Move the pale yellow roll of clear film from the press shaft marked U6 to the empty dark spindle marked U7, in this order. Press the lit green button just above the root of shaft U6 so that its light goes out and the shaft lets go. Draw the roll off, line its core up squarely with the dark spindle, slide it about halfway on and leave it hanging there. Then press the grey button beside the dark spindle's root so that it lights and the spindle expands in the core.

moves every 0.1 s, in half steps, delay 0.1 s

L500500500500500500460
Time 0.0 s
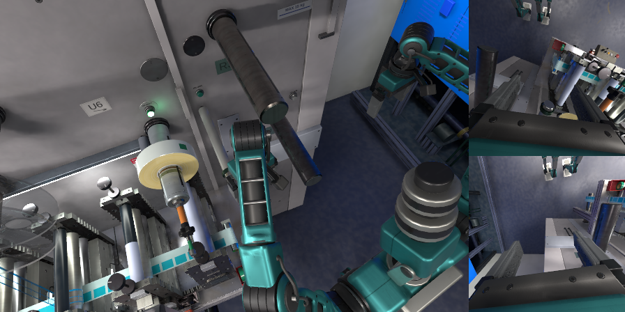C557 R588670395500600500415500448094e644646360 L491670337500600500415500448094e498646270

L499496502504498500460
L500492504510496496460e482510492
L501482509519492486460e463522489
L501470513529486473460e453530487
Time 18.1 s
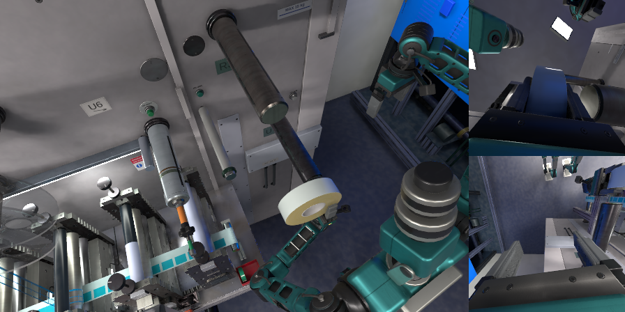C557 R587670396500600500415500448094e644647360 L547715348503400502465501594055e494771294

L542532548491500531500e499488523
L523514538494500519500e500488520
L509500525497500512500e496488514
L502490512499500508500e494490508
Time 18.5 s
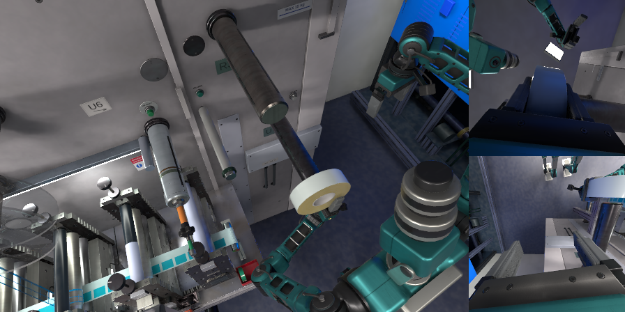C557 R587670396500600500415500448094e644647360 L555724358519402508466501594055e496770298

Le492492503
hold
hold
L502488501499500508500
hold
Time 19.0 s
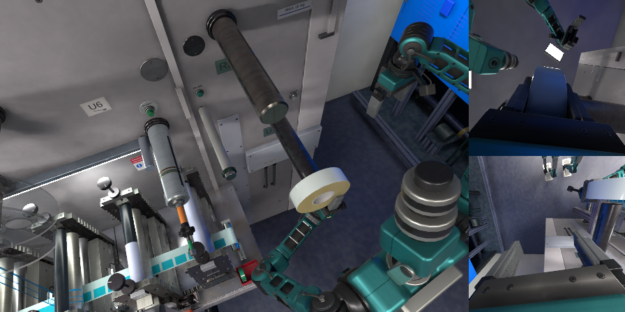C557 R587670396500600500415500448094e644646360 L554724359520402507465500594055e496769299

L503490503497500507500
L504490510
L501490518
L497488523
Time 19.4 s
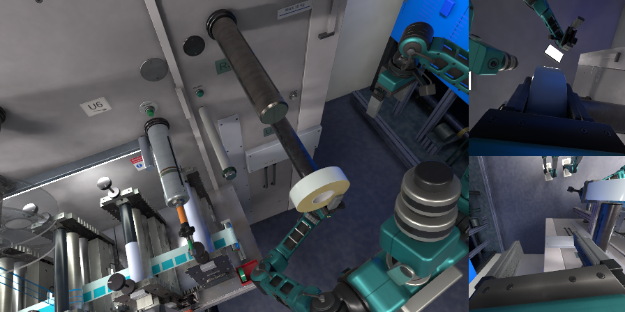C557 R587670396500600500415500448094e644646360 L554724360521403508465500594055e495769299

L497488523
L498488521
L499490513
L500490504
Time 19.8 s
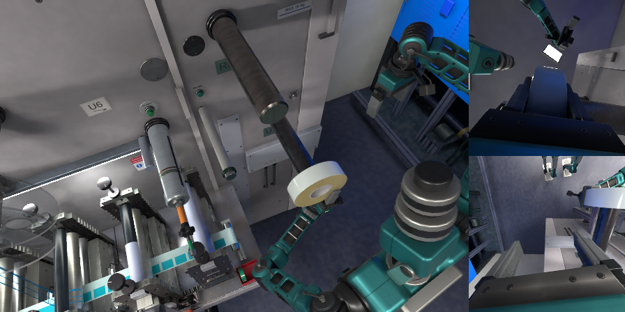C557 R587670396500600500415500448094e644646360 L553723364521403508466500594055e497768302

hold
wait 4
L504492502
L504494502
hold
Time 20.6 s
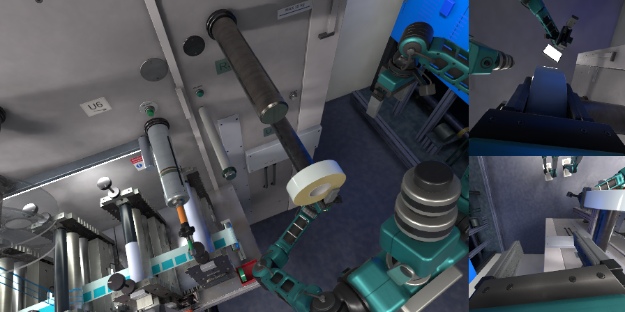C557 R587670396500600500415500448094e644646360 L552724365521403508465500594055e497768303

hold
hold
R494506504502500501460 L501488509
R482512512504500502460e494508515 L496490520499500508500
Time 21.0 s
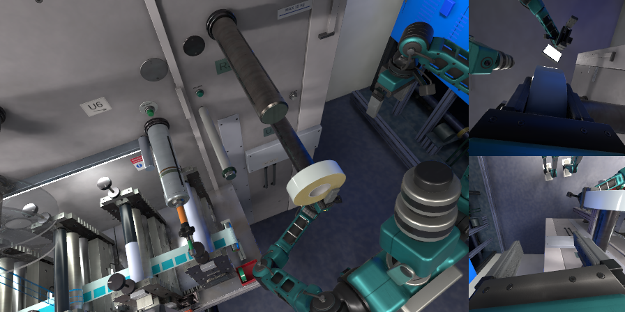C557 R587670396500600500415500448094e644646360 L553724365521403508465500594055e497768303

R466524525505500504460e487516531 L489492537498500510500e499484523
R452536536508502506460e482524542 L484492552495500513500e500478530
R444546546510502507460e478532552 L480494561492500518500e493470532
R438550550511502509460e475536554 L475498563491500522500e486468533
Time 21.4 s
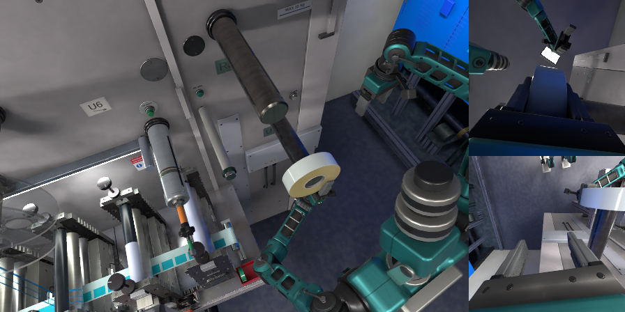C557 R578677402497600505414500448069e641650366 L549725375525404509466500594055e498766307

R434552552515502511460e472530540 L473500563492498525500e488466534
R434552552517502512460 L473498563492498525500e490464533
R433552550520502515460 L474496561492500525500e495462537
R434552552523502516463 L476498562492500525500e501462539
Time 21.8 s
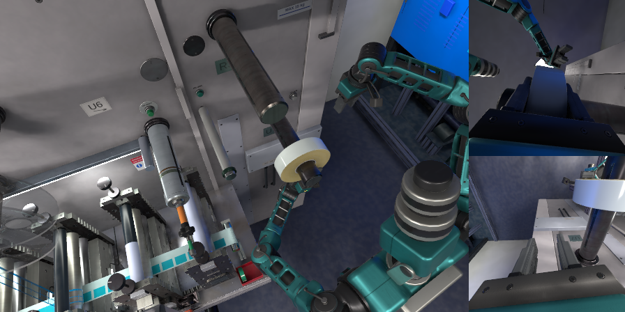C557 R563689414489598516414499450033e635656375 L542727389539409514466500594055e497759313

R433550556526502520500 L477498560491498522500e507464540
R431548555528502521500 L477496553492498518500e512468538
R437542547528502521500 L486496538495500513500e516478533
R446534540526502520500 L493506521499500502523e517486522
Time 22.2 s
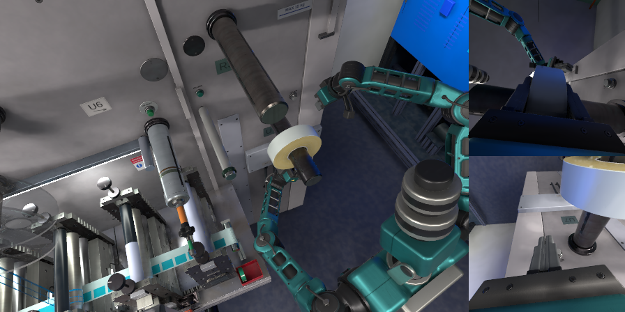C557 R548701427476591535413496451000e630659379 L536729401551416519466500594055e499752320

R461522529520500515500 L499506508500498500500e507494514
R477512518511500509500
R487506510
hold
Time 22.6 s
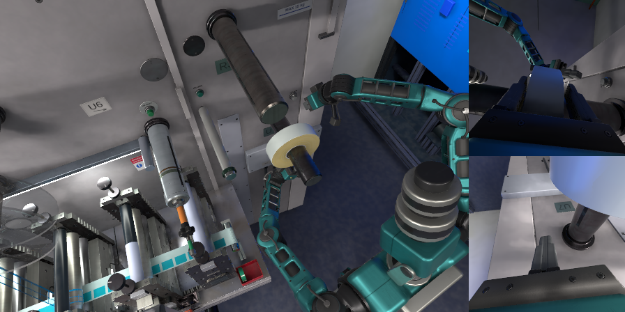C557 R540705432468583545413493451000e627661381 L535729403551416518465500594075e502750324

hold
hold
hold
hold
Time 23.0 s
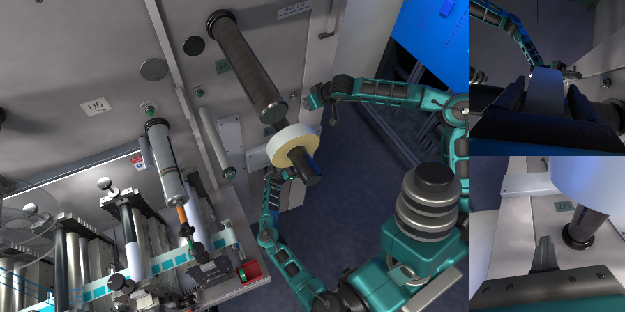C557 R540705432468583546413493451000e626661381 L536730403551416519465500594078e502750324

hold
R500500500
hold
L497500501
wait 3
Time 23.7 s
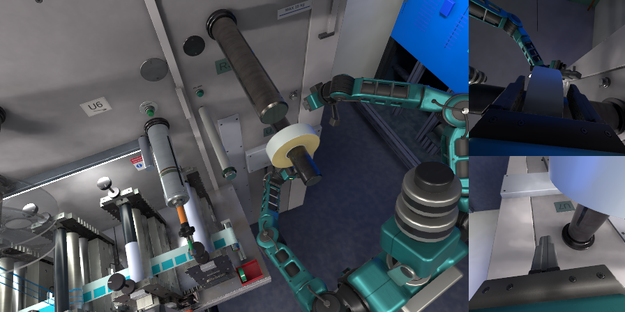C557 R540705432468583546413493451000e627661381 L535730403551416519465500594078e502750324

R493504506503500503500 L509504504
R486510512507500505500e498512510 L521512507
R478520521510502507500e490522518 L538524514
R469524528511502509500 L552534516500500500516
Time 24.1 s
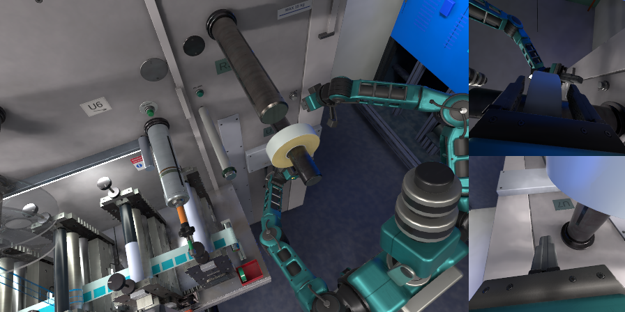C557 R538707434466580549413493451000e626662382 L538732404551416519465500594078e504750325

R471522531 L563546501
R480516531504500502500 L566554483
R485508524 L559554473
R492502518 L550546474
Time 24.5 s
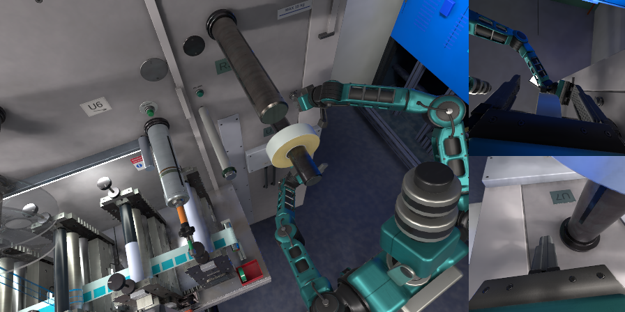C557 R532711441463577552413492451000e621667385 L552743403551416519465500594094e517754328

R496500516 L535534480
R497500512 L521520487
R498500510 L509508495
hold
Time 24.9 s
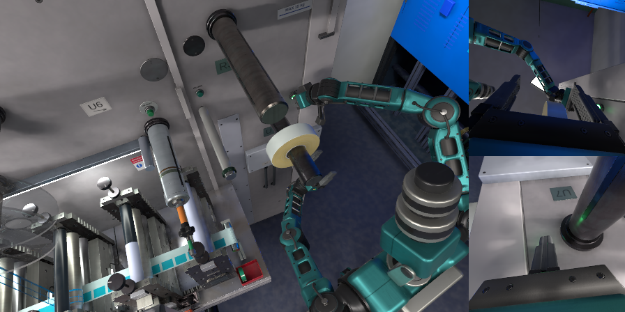C557 R531711443463577552413492451000e619669386 L559749399551416519465500594094e521759325

L499502502
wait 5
L498502504
hold
hold
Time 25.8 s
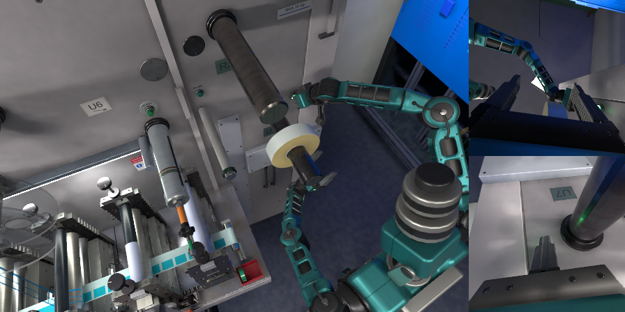C557 R531711443463577552413492451000e619669386 L559749399551416519465500594094e522759326

hold
R502500494 L499500502
R508496477502500501540
R517482455502500501540
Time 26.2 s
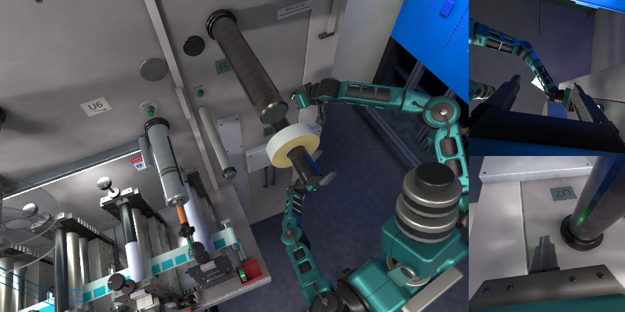C557 R531711443463577552413492451000e620669386 L559749399551416519465500594094e522759326

R524464438500500500540
R521444440500500500540
R515432454500500500540e521466472
R509444469498500499540e512474477
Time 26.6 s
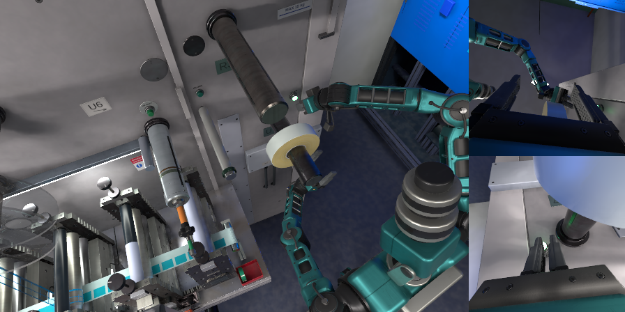C557 R536704431463576553413492451018e627662381 L559749399551416519465500594094e522759326

R506466481498500499540e505486487
R503486493500500500540
R501496498500500500540
R500500500500500500540
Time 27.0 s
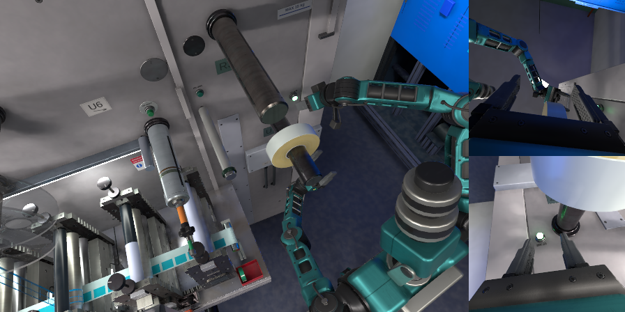C557 R537695426463577552413492451049e629658378 L559749399551416519465500594094e522758326

hold
hold
hold
hold
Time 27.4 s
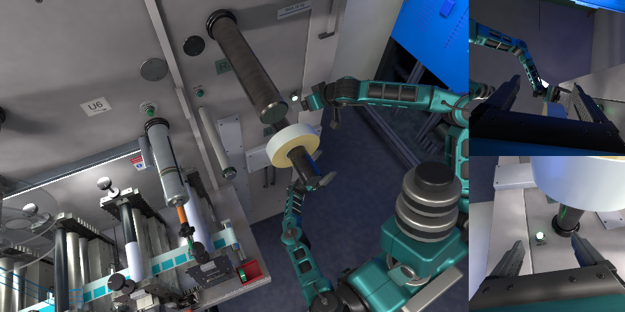C557 R537695426463577552413492451090e629658378 L559749399551416519465500594094e522758326

hold
hold
hold
hold
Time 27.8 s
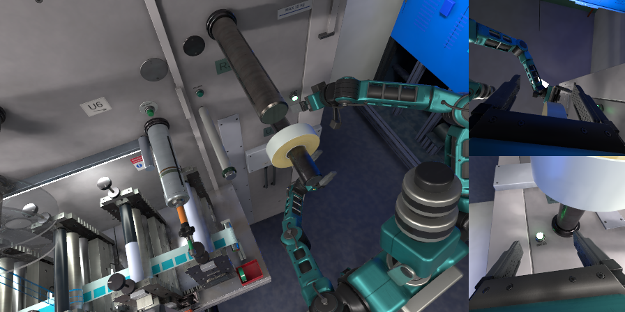C557 R537695426463577552413492451094e629658378 L559749399551416519465500594094e522758326

hold
hold
hold
hold
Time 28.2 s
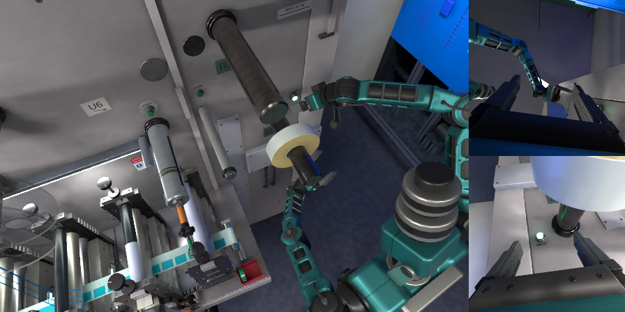C557 R537695426463577552413492451094e629658378 L559749399551416519465500594094e522758326

done
